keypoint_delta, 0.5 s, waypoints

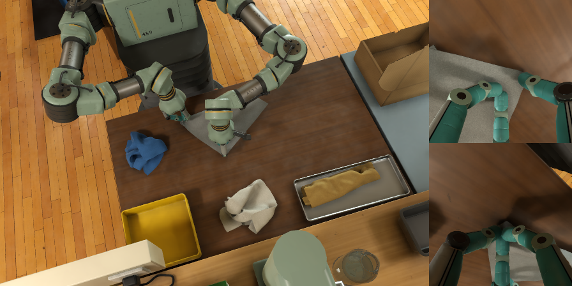R -200 1118 618, 17 99 -5, 92 -14 37, 1, tips 0 -7 145, 5 7 145, -6 7 145. L -55 1138 517, 0 100 -1, 12 -1 -99, 16, tips 0 34 147, 6 -3 145, -6 -2 145. Base. Camera 1953, -7 91 42, 100 7 0

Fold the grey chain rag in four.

R500500500504499502496501498t500511494i496494498m504494498 L500504500499500518502499487t500474496i496501497m504501497 B500500500
